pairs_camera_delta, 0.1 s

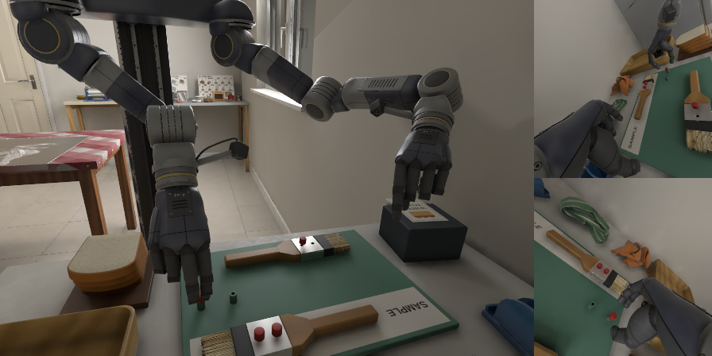R -103 151 432, -1 94 35, 29 34 -89, 39, tips 15 19 125, 24 74 126, 7 74 125, -10 40 66, -21 39 59. L 226 50 493, -12 98 17, 52 -9 85, 51, tips 15 -1 124, 15 -92 126, 6 -43 74, -10 -40 66, -21 -39 60. Base. Camera 355, 1 -94 -35

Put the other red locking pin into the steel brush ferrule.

R: position x=+0 y=+12 z=+4 grip=-10 thumb thumb_x=+0 thumb_y=+5 thumb_z=+0 index index_x=+0 index_y=-6 index_z=+0 middle middle_x=+0 middle_y=-5 middle_z=+0 ring ring_x=+0 ring_y=+0 ring_z=-1 little little_x=+0 little_y=+0 little_z=-1 | L: position x=+0 y=+0 z=+0 grip=-1 thumb thumb_x=+0 thumb_y=+0 thumb_z=+0 index index_x=+0 index_y=+0 index_z=+0 middle middle_x=+0 middle_y=+0 middle_z=-1 ring ring_x=+0 ring_y=+0 ring_z=+0 little little_x=+0 little_y=+0 little_z=+0
